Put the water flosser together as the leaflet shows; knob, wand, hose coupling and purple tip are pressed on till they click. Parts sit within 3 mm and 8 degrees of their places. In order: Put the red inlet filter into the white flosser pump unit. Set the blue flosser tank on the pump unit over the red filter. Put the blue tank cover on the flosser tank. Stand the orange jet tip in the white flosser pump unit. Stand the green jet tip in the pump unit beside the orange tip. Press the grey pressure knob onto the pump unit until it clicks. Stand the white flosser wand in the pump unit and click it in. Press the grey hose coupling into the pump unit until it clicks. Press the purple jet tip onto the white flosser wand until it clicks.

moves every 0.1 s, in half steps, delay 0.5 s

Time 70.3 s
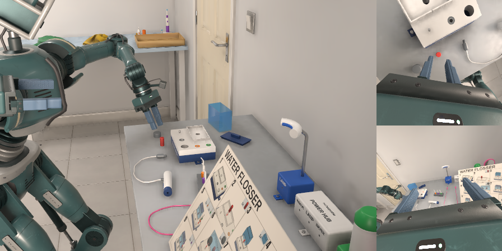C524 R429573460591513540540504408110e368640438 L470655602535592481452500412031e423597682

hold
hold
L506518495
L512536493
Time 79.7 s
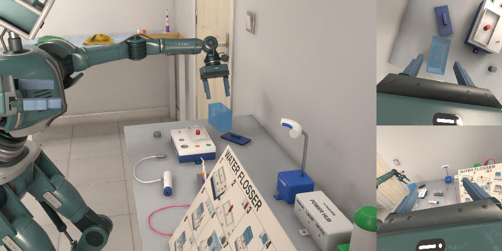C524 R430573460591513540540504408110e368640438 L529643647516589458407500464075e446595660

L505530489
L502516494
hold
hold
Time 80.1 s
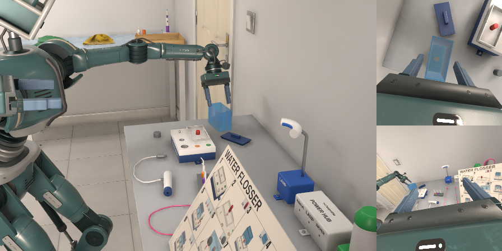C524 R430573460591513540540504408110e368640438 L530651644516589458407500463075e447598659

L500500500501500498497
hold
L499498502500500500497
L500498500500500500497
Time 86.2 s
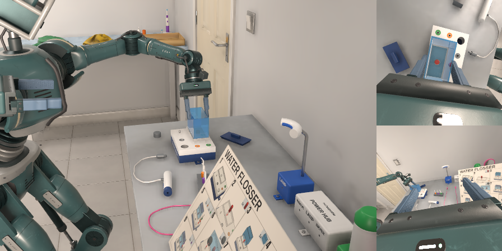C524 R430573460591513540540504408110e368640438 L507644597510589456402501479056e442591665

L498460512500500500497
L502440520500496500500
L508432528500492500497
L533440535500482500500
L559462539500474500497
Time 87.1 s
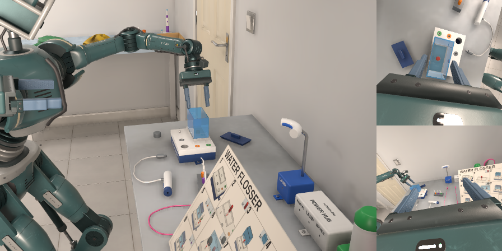C524 R429573460591513540540504408110e368640438 L508633601511589456403501477059e440587667

L566594516501462498500e528530462
L554594508501464498497
L537578501501474498500
L522558496501486498497
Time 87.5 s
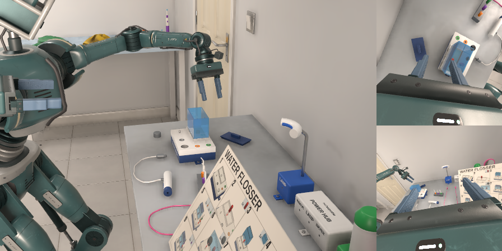C524 R429573460591513540540504408110e368640438 L523632609520589460411500455053e444587662

L511532497
L505512497500498500497
hold
L498500499500500500497
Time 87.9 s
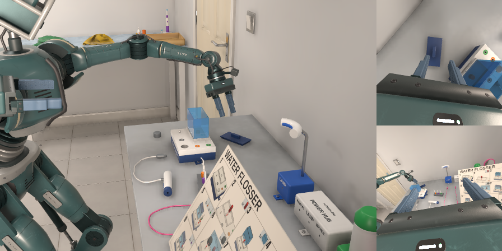C524 R430573460591513540540504408110e368640438 L538650613530589466426500432047e450594654

hold
L499500502500500500497
hold
L500500500500500500497
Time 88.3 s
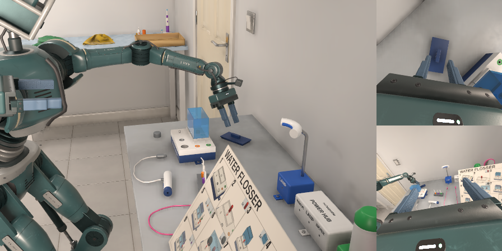C524 R430573460591513540540504408110e368640438 L541658612533589469431500428041e452597650

hold
L501502498500500500496
L507516496
L512534493501498498500
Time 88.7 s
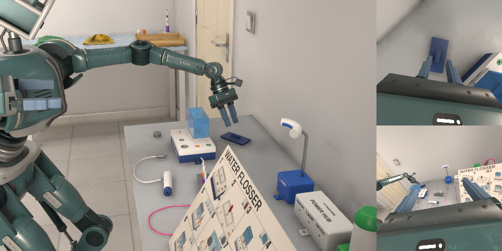C524 R429573460591513540540504408110e368640438 L541658612533589469431500428035e451597651

L513544491
L513544491500498500500
L511534493500498500500
L509524492
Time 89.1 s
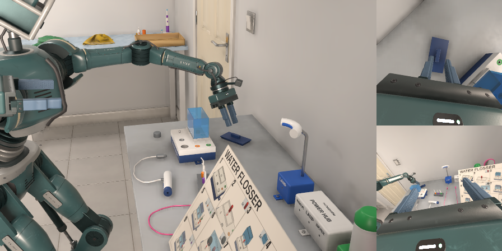C524 R429573460591513540540504408110e368640438 L541658612533589469431500428028e452598650

L505512497
L502504499
hold
L498500499500500500496
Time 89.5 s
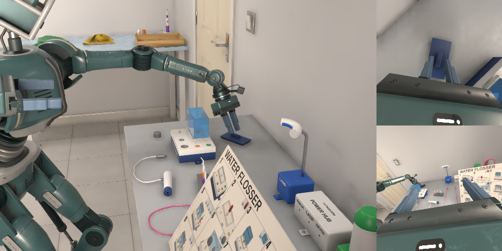C524 R429573460591513540540504408110e368640438 L543666611534589469432500427028e454602646

hold
L499500502500500500496
L502500501500500500496
hold
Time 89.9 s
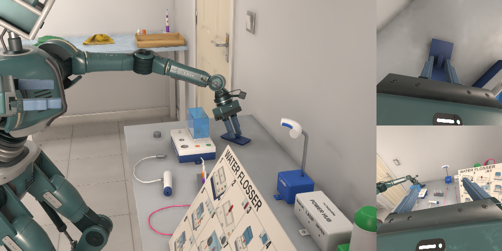C524 R430573460591513540540504408110e368640438 L545669610534589469432501426028e454604643

L500500500500500500496
hold
L500500500500500500496
hold
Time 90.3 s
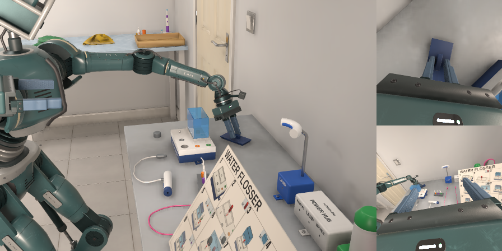C524 R429573460591513540540504408110e368640438 L544669610534589469432501426023e454604644

L500500500500500500497
hold
L500500500500500500497
L500498500
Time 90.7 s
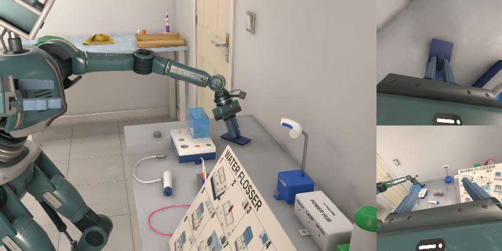C524 R429573460591513540540504408110e368640438 L545669610534589469432501426012e454604643

L500482500
L498460499500502500500
L490436497500508500500
L480420492500516500500
L468410488500524500500
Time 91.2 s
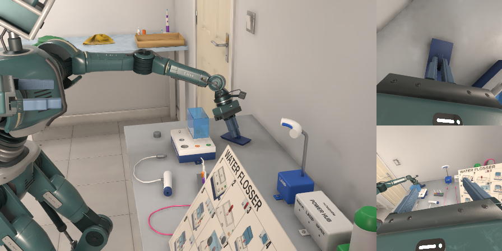C524 R430573460591513540540504408110e368640438 L545669610534589469432500426011e454604643

L458410485500530500500
L451412483499532502500
L444414479499534502500
L437420479499534502500e479464529
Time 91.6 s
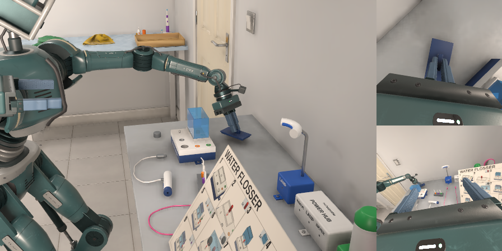C524 R430573460591513540540504408110e368640438 L544662610533589469431501428011e454601646

L432428477498532501500e476464530
L422442474498532501500
L418462473499530502500
L426492476499526502500
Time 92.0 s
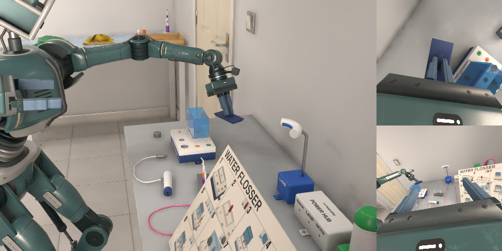C524 R430573460591513540540504409110e368640438 L535643607526589463418501443011e450592653

L441520482499520502500
L466538490499512502500
L485538495
L496524499500502500500
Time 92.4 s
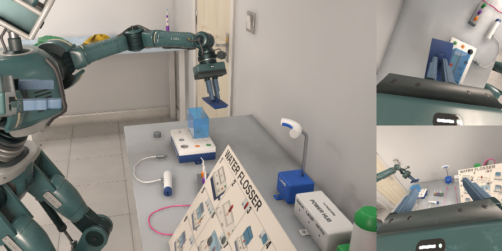C524 R430573460591513540540504409110e368640438 L521627602517589457406500465011e445585660

hold
hold
hold
L501502498
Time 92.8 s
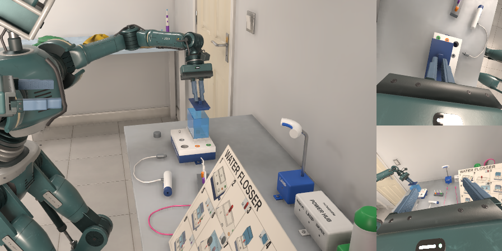C524 R429573460591513540540504409110e368640438 L508630598509589455402500479011e441586665

L499506498500498500500
L498510499
L498512499
L500512500
L500512500
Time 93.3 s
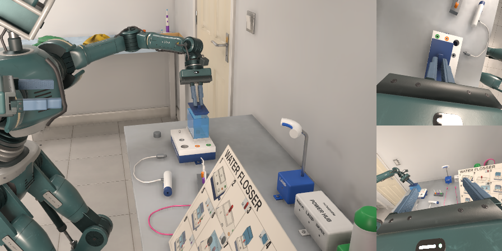C524 R430573460591513540540504408110e368640438 L508633598509589455402500480011e441587665

L500512500
L500512500
L500512500
L500512500
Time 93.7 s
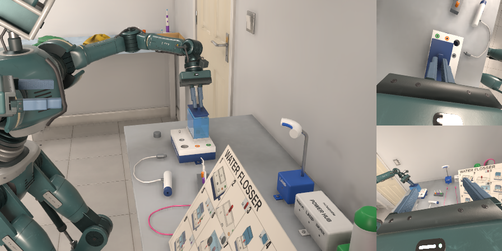C524 R430573460591513540540504408110e368640438 L507635597509589455402500479011e441588665

L500516500
L500500500
hold
hold
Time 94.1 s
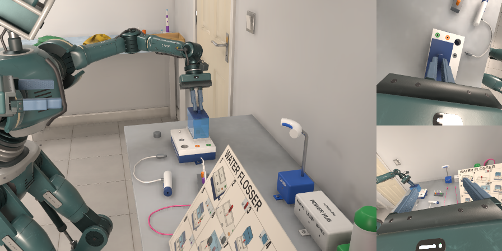C524 R429573460591513540540504408110e368640438 L507637597510589455402500479011e441589666

hold
hold
hold
L500502500500500500510
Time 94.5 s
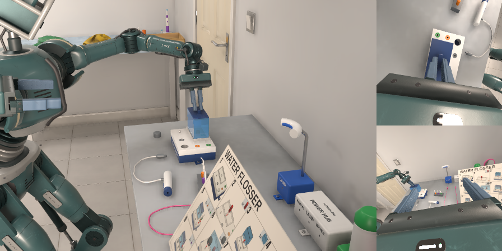C524 R429573460591513540540504408110e368640438 L507637597509589455402500479011e441589666

hold
L500500500
hold
L500496500
L498480506
L495462511
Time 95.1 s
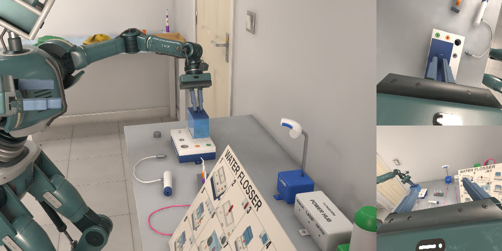C524 R429573460591513540540504408110e368640438 L507637597510589455402500479016e441589666

L483448514
L466446510
L437450500
L417462490
